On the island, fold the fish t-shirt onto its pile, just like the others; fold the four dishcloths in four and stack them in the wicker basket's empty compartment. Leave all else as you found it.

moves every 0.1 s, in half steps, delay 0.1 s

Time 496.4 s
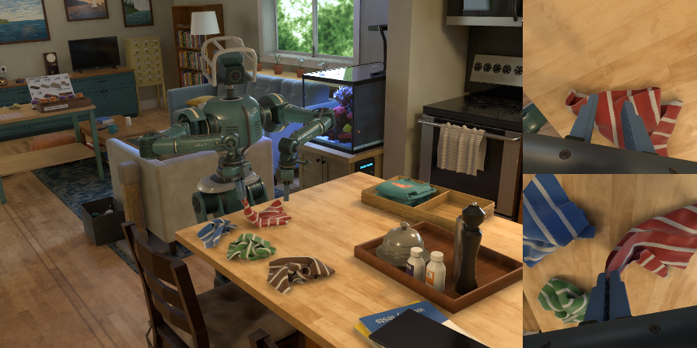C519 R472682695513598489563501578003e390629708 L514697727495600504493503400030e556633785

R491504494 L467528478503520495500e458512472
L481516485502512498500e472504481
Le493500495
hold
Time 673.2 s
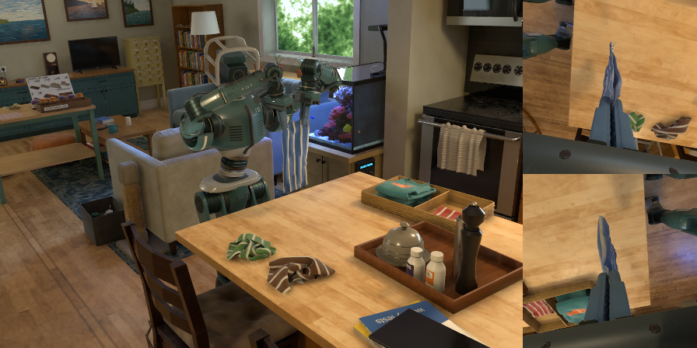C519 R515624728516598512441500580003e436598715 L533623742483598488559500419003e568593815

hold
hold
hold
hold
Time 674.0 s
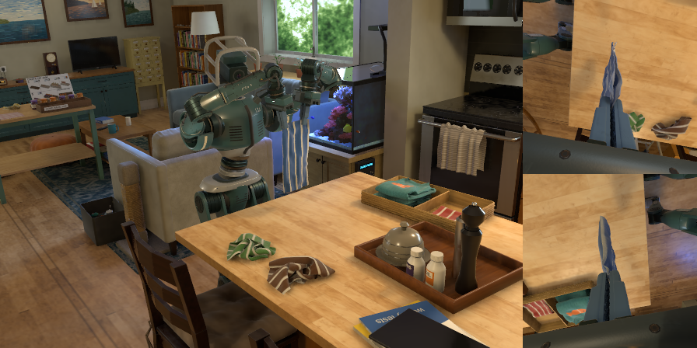C519 R515624728516598512441500581003e436598714 L534623742483598488559500419003e568593815

hold
hold
hold
B499501499
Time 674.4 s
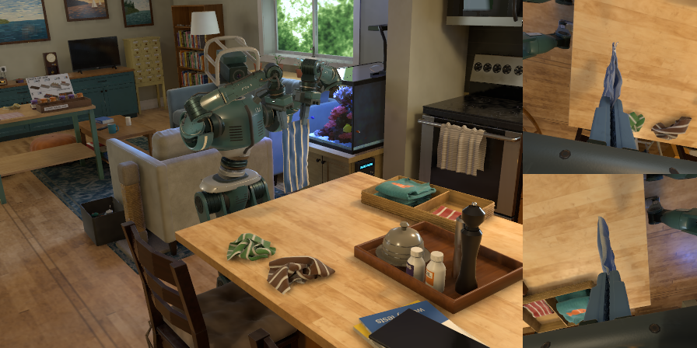C519 R515624728516598512441500581003e436598714 L534623742483598488559500419003e568593815

B498504497
B497506494
B496509492
B494511490
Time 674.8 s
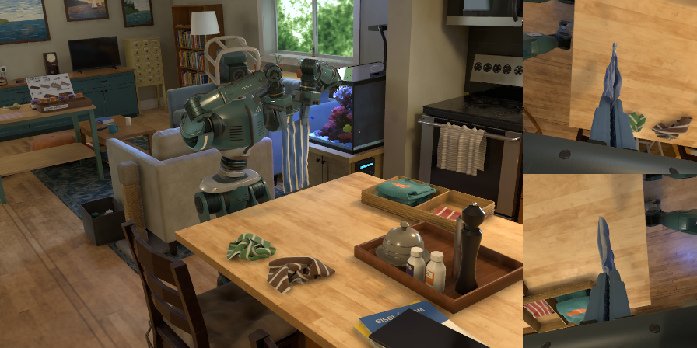C519 R515624729517598512442500581003e436598717 L533623743483598488558500418003e569593815

B493513489
B492515487
B492518485
B491520482
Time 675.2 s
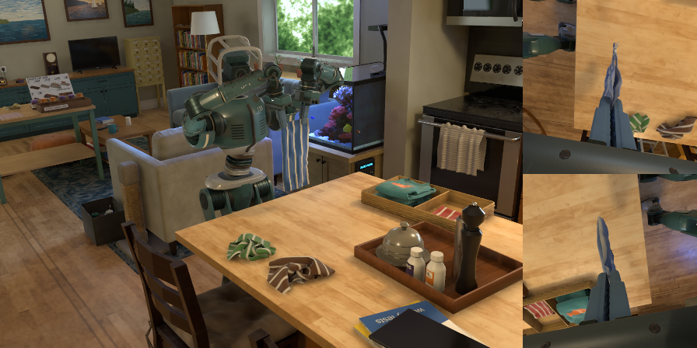C519 R514624734517598512445500583003e435598725 L533623746483598488555500416003e572593818

B489522480
B488524479
B488526478
B487527476
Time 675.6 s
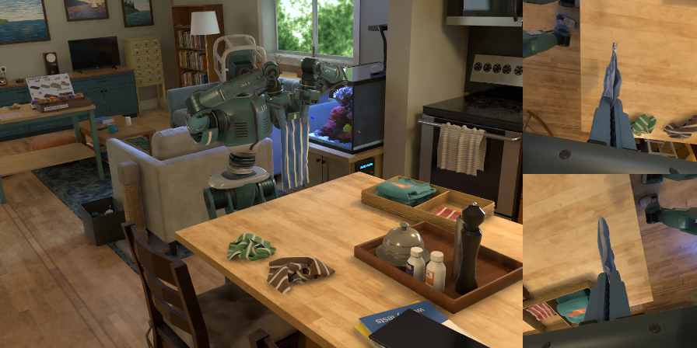C519 R514624740518598510450500587003e434598737 L534623751482598490550500413003e577593820

B486529475
B485531474
B485533472
B484534470
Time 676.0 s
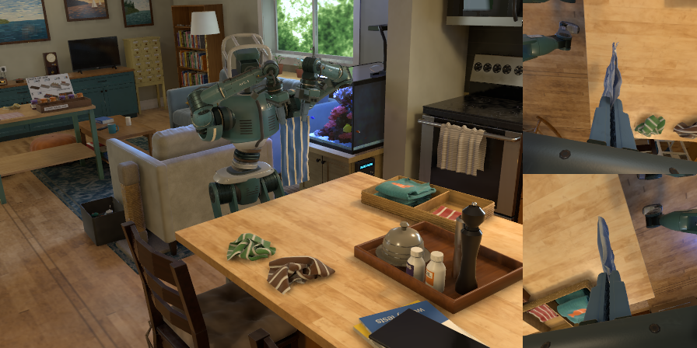C519 R514624749519598509457500590003e435598752 L535623758481598491543500409003e584593824

L502500500 B483534469
B483535469
B483537468
B482538467
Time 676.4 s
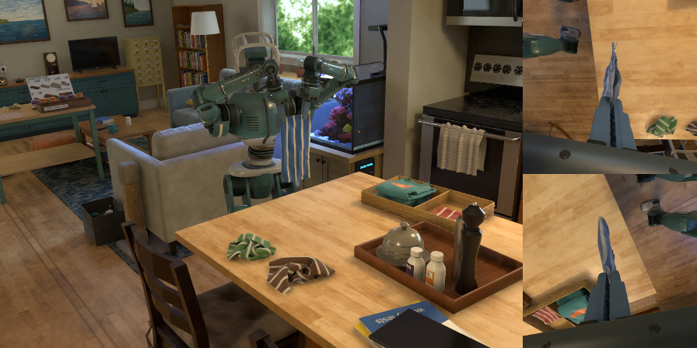C519 R515624759519598507466500594003e436598770 L537623766480598493534500406003e592593827

B482539466
B482539466
B481540466
B481540466
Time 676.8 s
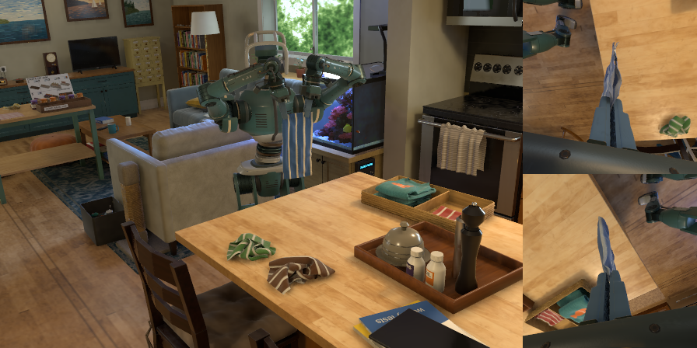C519 R517624770520598505476500597003e440598789 L540623775480598495524500403003e601593829

B481540465
B481540465
B481540466
B482540466
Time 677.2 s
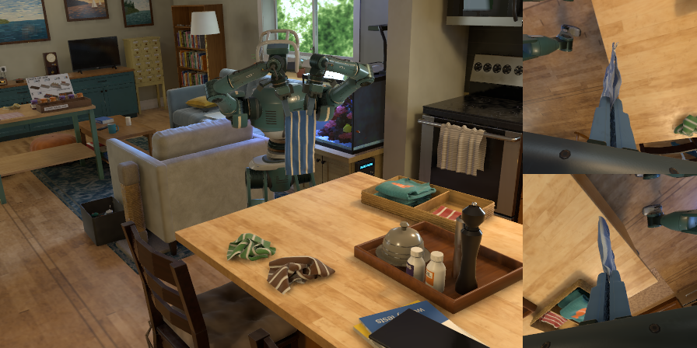C519 R521624781520598503487500599003e447598809 L544623783479598497513500401003e611593831

B482539466
B482538466
B482538467
B483537468
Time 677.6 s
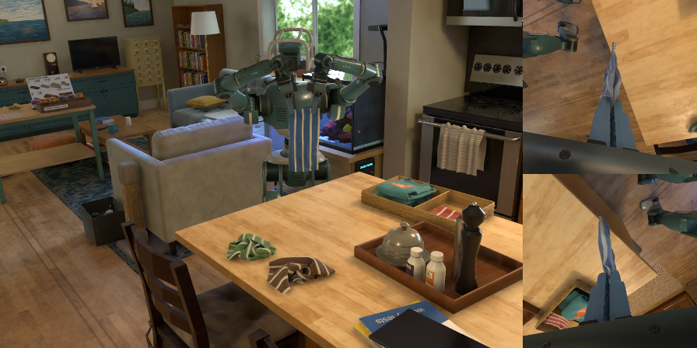C519 R526624791521598501497500600003e455598826 L549623791479598499502500400003e620593831

B483536469
B483535470
B484533471
B485532472
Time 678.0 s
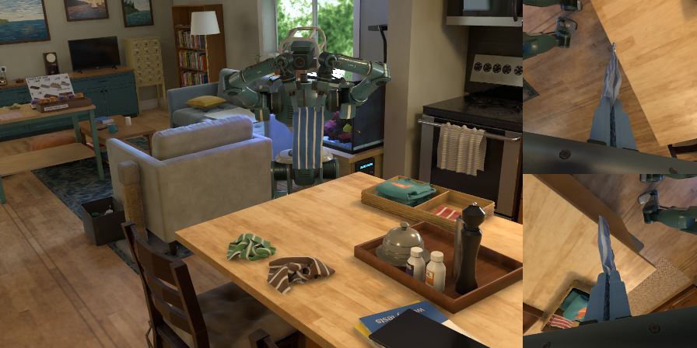C519 R531624800520598499507500600003e463598842 L554623798479598501493500400003e628593831

B485530473
B486529475
B487528476
B488526477
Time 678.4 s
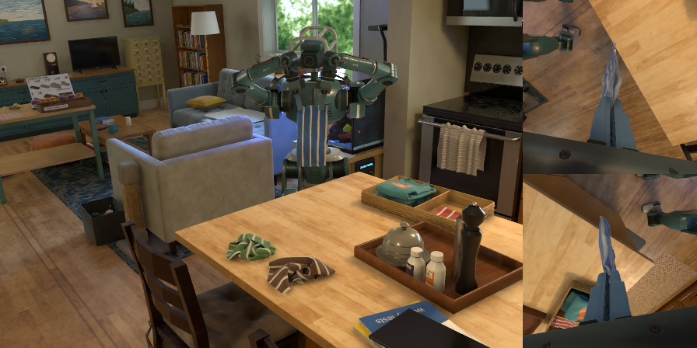C519 R536624807520598497515500599003e472598854 L559623803479598503485500401003e636593830

B488523479
B489521481
B491520483
B492518485
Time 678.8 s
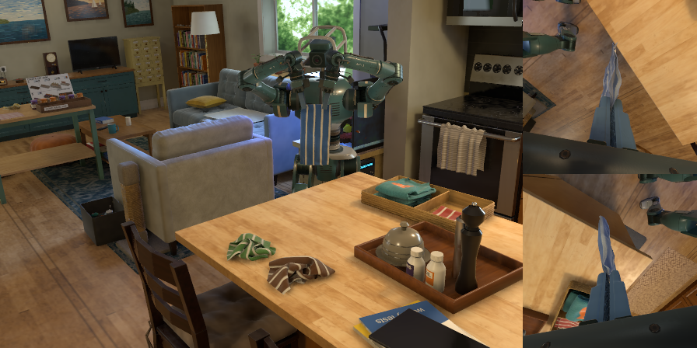C519 R540624812520598496521500598003e479598863 L562623807480598504478500402003e641593829

B492515487
B493513489
B495511491
B496508492
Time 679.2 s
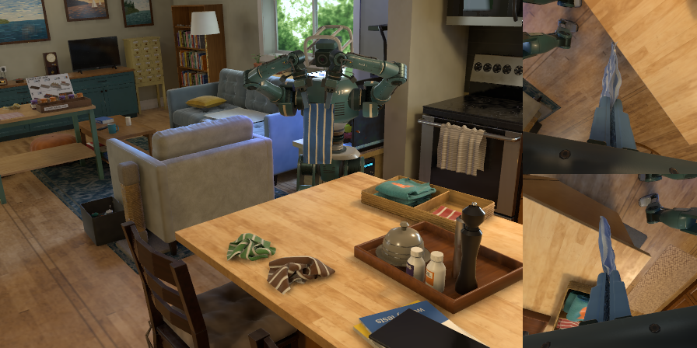C519 R543624815520598495525500597003e483598868 L565623809480598505475500403003e644593828

B497506494
B498504497
hold
B499502498
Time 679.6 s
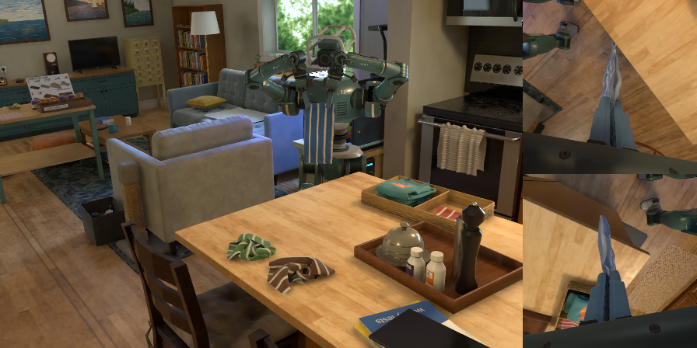C519 R544624816520598495526500597003e485598869 L566623810480598505473500404003e645593828

B499505496
B498509493
B497514490
B496518487
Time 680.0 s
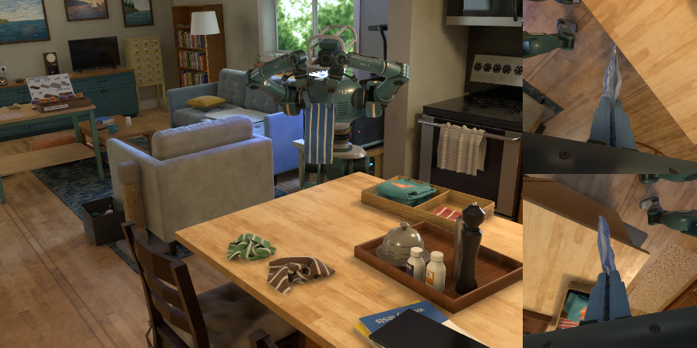C519 R545624817520598495528500596003e487598871 L567623810480598506472500404003e647593827

B495521485
B494524483
B493526481
B493529478
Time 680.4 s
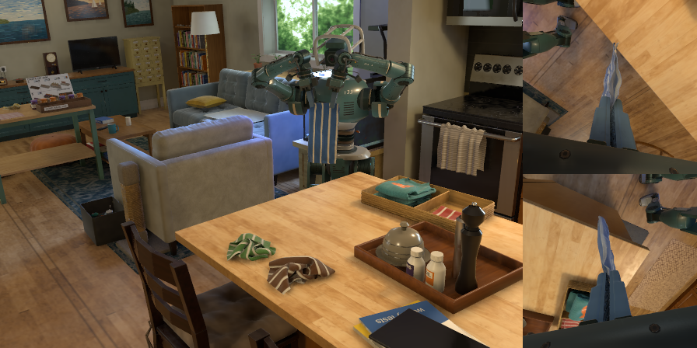C519 R550624818520598494532500595003e496598876 L572623810480598507467500406003e653593823

B493532476
B493534475
B492535475
B491536473
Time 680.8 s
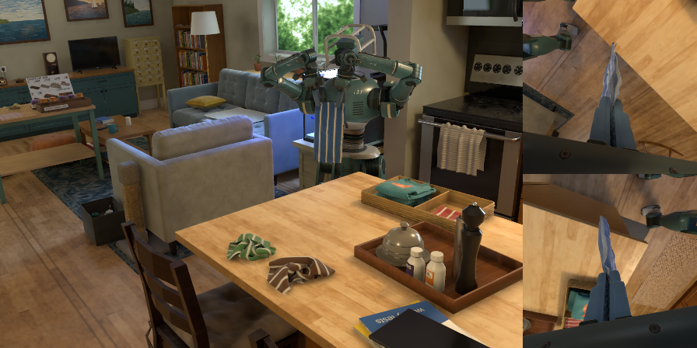C519 R557624820519598492539500592003e508598882 L579623811481598508460500408003e660593817

B492537473
B492537472
B492538472
B491537473
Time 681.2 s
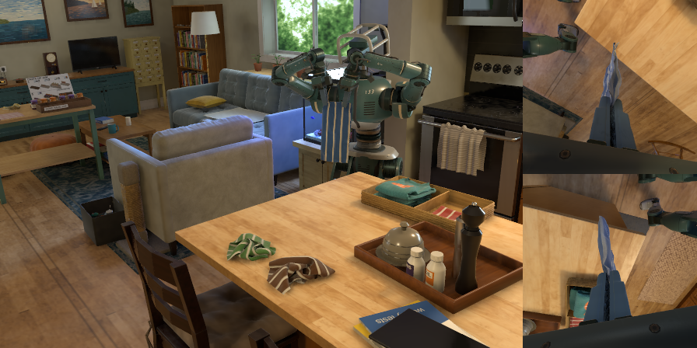C519 R566624822518598491547500588003e521598887 L586623810482598510453500412003e668593810

B491537473
B492535474
B493533475
B493532477
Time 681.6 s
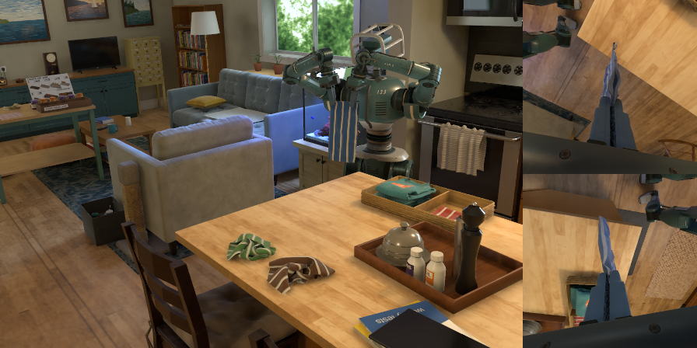C519 R575624822517598489554500584003e535598891 L594623810482598511445500416003e675593802

B493529479
B494526480
B494523482
B495521485
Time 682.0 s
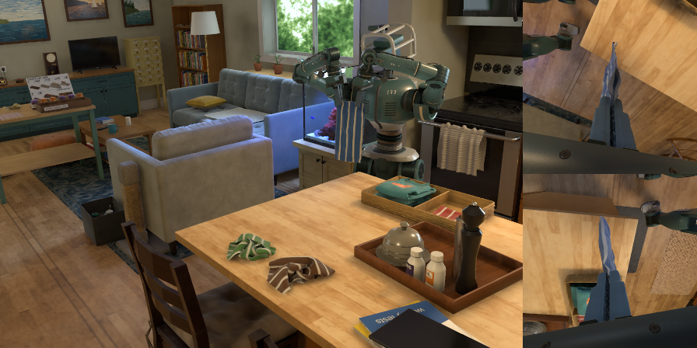C519 R581624823516598488560500580003e546598894 L599623809483598512440500420003e680593796

B496517488
B497514490
B498510493
B499505496
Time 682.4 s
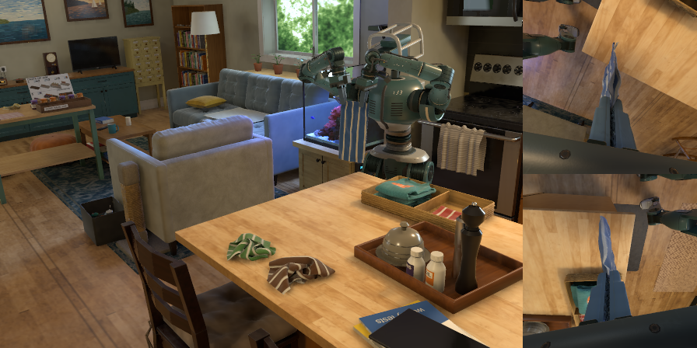C519 R585624822516598487562500578003e551598895 L603623808484598513437500422003e682593793

hold
B500501499
B500504499
B500506499
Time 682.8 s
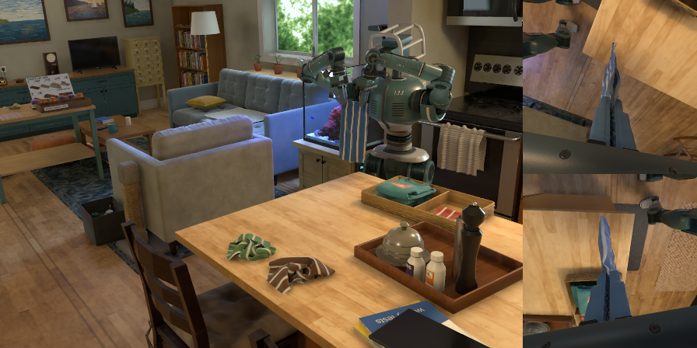C519 R585624822516598487563500578003e552598894 L603623808484598513437500423003e682593792

B501508499
B502510498
B502512498
B502514498
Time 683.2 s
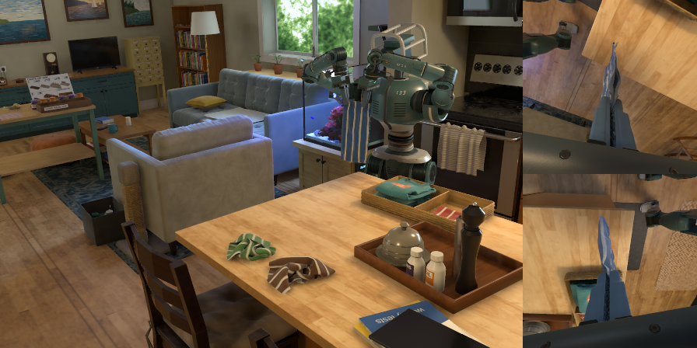C519 R587624820516598487563500577003e555598892 L605623805484598513436500423003e685593789

B502516497
B503518496
B503520496
B503521496
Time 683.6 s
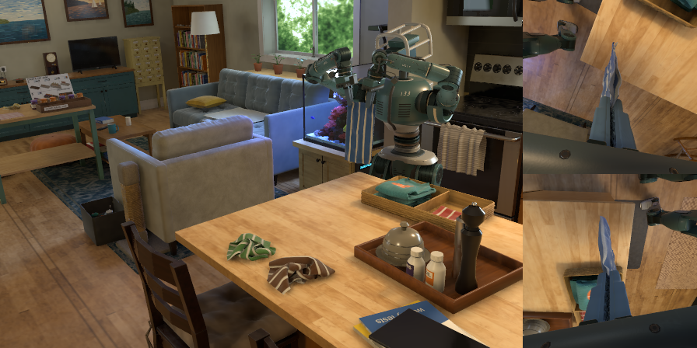C519 R592624815516598487564500577003e560598887 L609623800484598513436500423003e689593783

B503523496
B504525496
B505527495
B505528494
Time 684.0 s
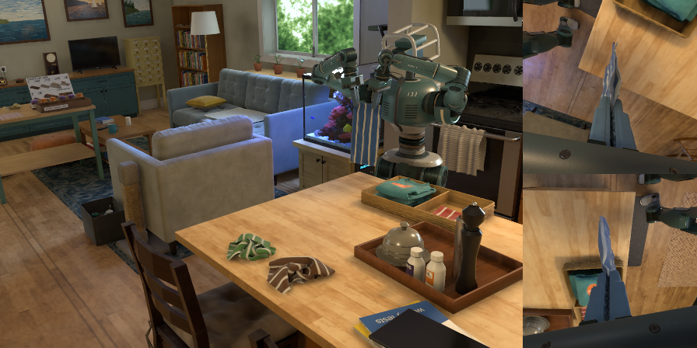C519 R598624808516598487565500576003e568598880 L615623793484598514435500424003e695593774

B504530494
B504531494
B505532494
B506533494
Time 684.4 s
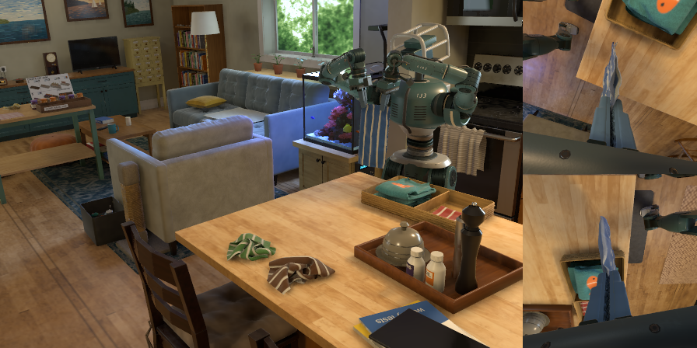C519 R605624799515598486566500575003e576598872 L622623784484598514433500426003e702593763

B506535494
B505536493
B505537493
B506537493
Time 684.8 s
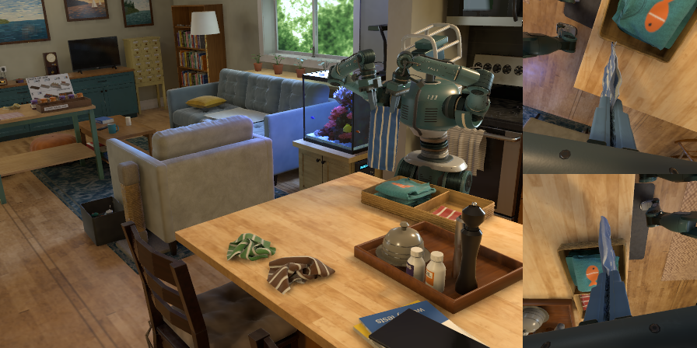C519 R613624788515598486568500573003e587598862 L630623772485598514432500427003e709593751

B506538493
B506539493
B506539493
B506539493
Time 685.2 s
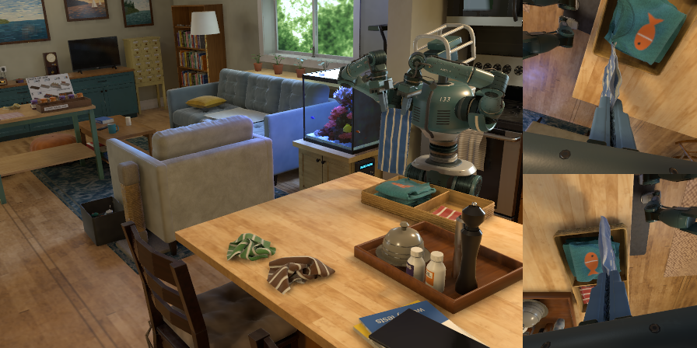C519 R622624776515598486569500572003e597598850 L639623760485598515430500428003e718593736

B506539493
B506540492
B507540492
B507540492
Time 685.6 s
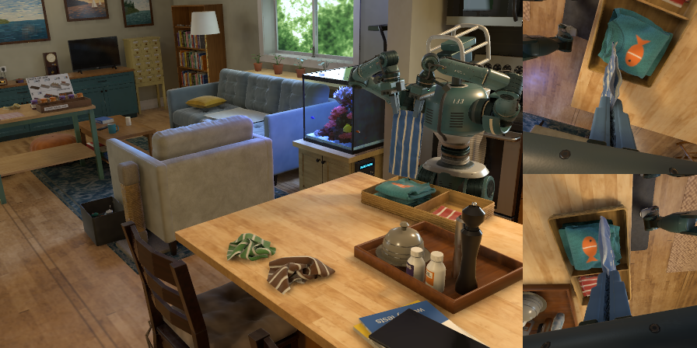C519 R631624764515598486571500570003e608598838 L647623748485598515429500430003e726593722

B506539493
B506538493
B506538493
B506538493
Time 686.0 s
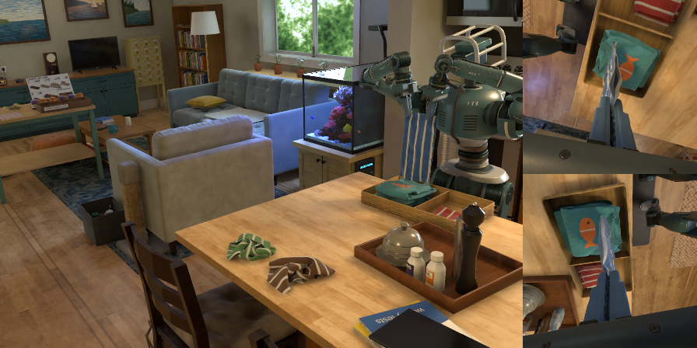C519 R640624752514598485573500569003e618598827 L656623735486598515427500432003e733593708

B506538493
B505537493
B505535493
B505534494
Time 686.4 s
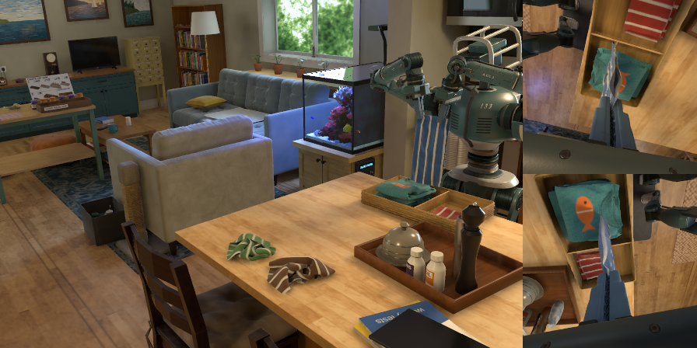C519 R648624740514598485574500567003e627598815 L663623722486598516426500433003e740593694

B505533494
B505532494
B505531494
B505530494
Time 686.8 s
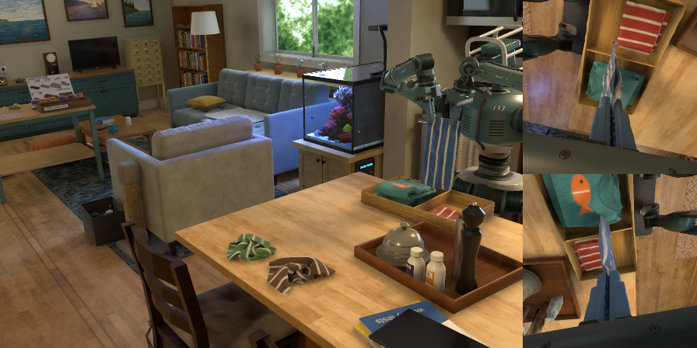C519 R655624729514598485575500566003e635598805 L670623712486598516424500435003e746593682

B505528495
B504525495
B503524495
B503523496
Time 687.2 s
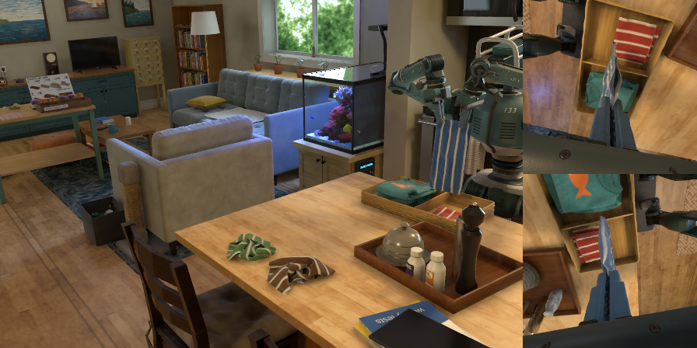C519 R660624720513598485576500564003e642598797 L675623702486598516423500436003e750593672

B503521497
B503519497
B503517496
B503515497
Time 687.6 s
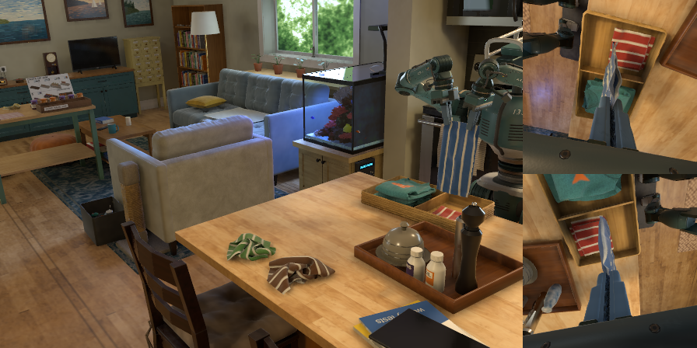C519 R664624713513598484577500564003e647598790 L679623695487598516423500437003e753593664

B502513498
B501511498
B501509498
B501507499
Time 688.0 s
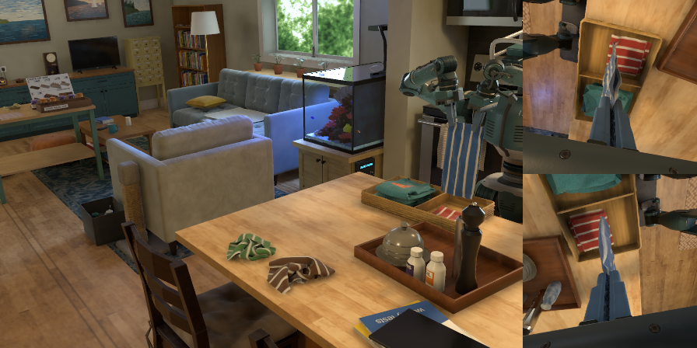C519 R666624709513598484578500563003e649598787 L681623691487598516422500437003e755593660

B501505499
hold
hold
hold
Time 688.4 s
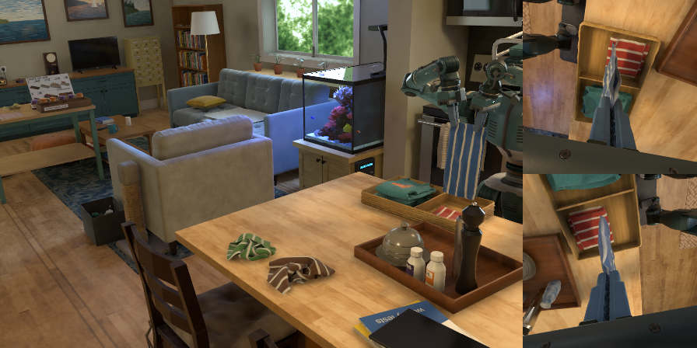C519 R667624708513598484578500563003e650598786 L681623690487598516422500438003e756593659

hold
hold
hold
hold
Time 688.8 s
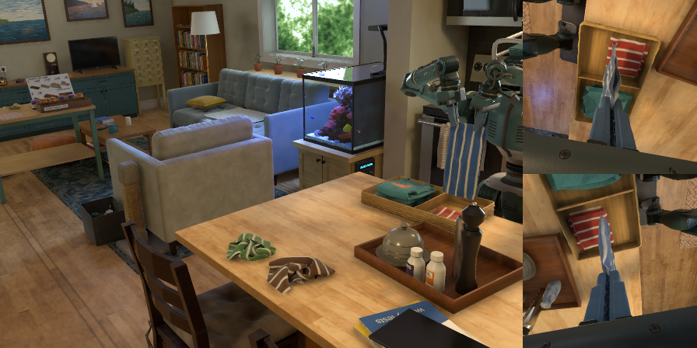C519 R667624708513598484578500563003e650598786 L681623690487598516422500438003e756593659

R470506483500498500500 L471504485500498498500
R440512467 L441510471498496498500
R427516461500496500500 L430514465498496498500
R431516463498496500500 L435514468498496498500
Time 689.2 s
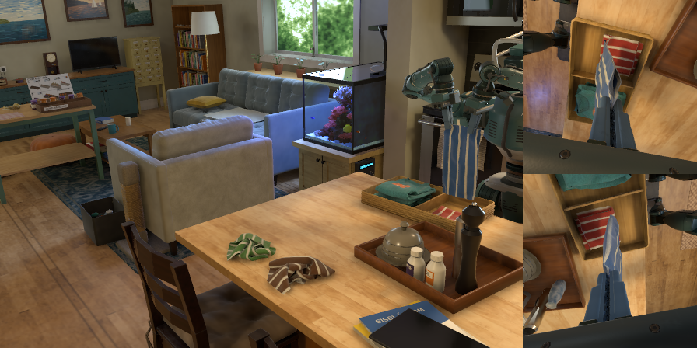C519 R656627703514598485576499564003e650601781 L671625685488598515423500436003e747595662

R453522470 L454520474
R471530477e503510483 L471530479e481512508
R478536480500500500500 L478536482
R480536482 L478538482
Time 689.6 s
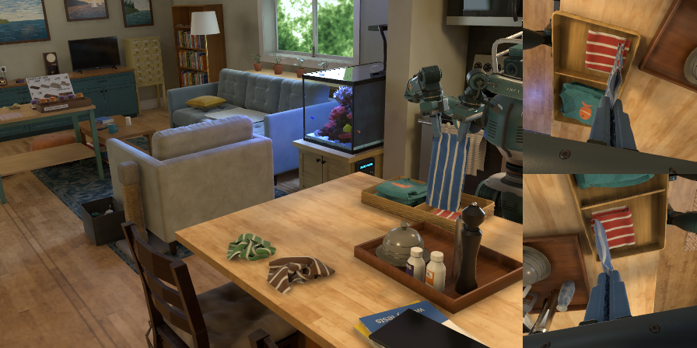C519 R648633697514598484576500565003e651604776 L663631680488598514424500435003e741598665

R480538480 L478538482
R480536482 L480536483
R493530493498500502500 L493530493498500502500
R505524503497500505500 L505526503
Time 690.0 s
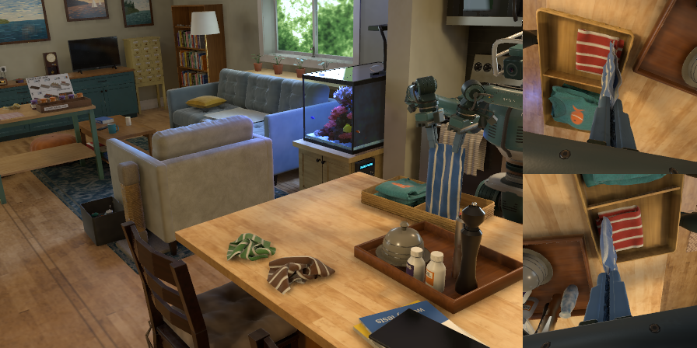C519 R645641694513598484576500565003e650608773 L659639676487598514424499435003e739603664

R510524508497500505500 L510522508497500505500
R510526508496500503500 L510524510497500505500
R515528515496502503500 L517528513e523498483
R525528522 L525528522498500502500
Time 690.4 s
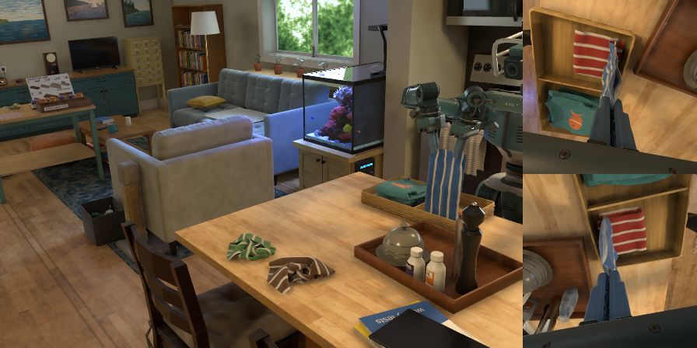C519 R647647696510598482576504565003e647610779 L662645679485598512424496435003e743603660

R527528525498500502500e487504535 L529526525497500505500
R527530525496500503500 L529528525
R527530525498500502500 L529528525498500502500
R527530525498500502500 L527530525498500502500
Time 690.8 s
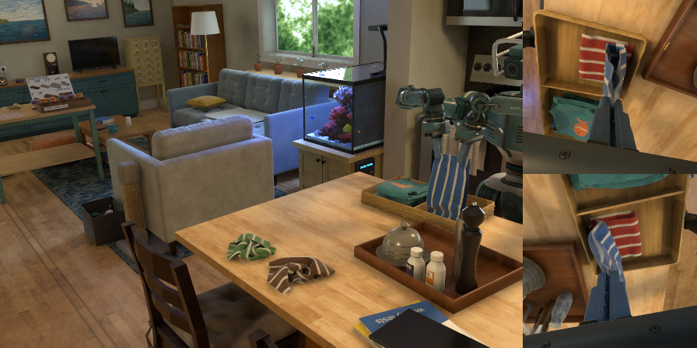C519 R654653702508598480576507565003e644612787 L669651684482598510424493435003e749604656

R527530523498500502500 L529530523498500502500
R529530523498500502500 L529530525498500502500
R527530525498500502500 L529528525496500503500
R527530525498500502500 L529528525e515498493
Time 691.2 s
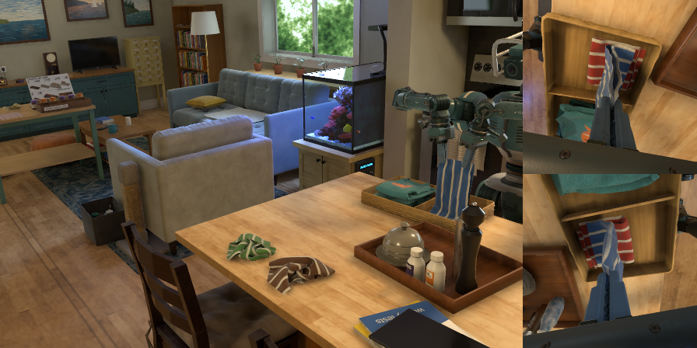C519 R660660707507597478575509565003e642615792 L675658690480598508425490435003e753605653

R527530525498500502500 L527528525498500502500e515496493
R527528523 L527528525
R527528523498500500500 L529526523
R527528525e498502519 L529526523500502500500
